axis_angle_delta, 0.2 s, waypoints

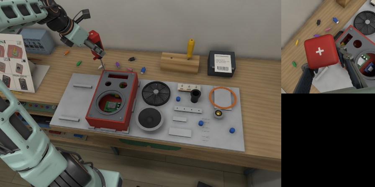R 560 87 255, 35 -25 -90, -58 -81 0, 41. Base. Camera -47 -259 862, 55 17 -82, 17 -98 -9

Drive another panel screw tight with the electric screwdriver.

position: -2.3 0.1 1.6; rotation: 0.00 0.00 -1.00 8.0; gripper: 3.1
base: 0.0 0.0 0.0
